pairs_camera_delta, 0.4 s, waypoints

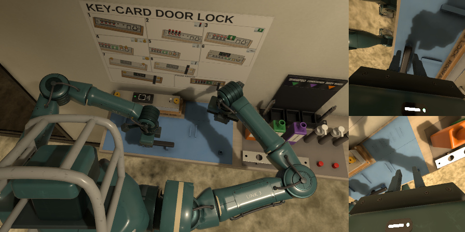R 176 12 973, 4 37 93, 93 33 -18, 29. L -103 99 1043, -10 47 88, 13 -87 48, 30. Base. Camera 1034, 0 -44 -90

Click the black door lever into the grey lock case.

L: position x=+0 y=+5 z=+9 | base forward=+0 left=+0 turn_left=+0.0
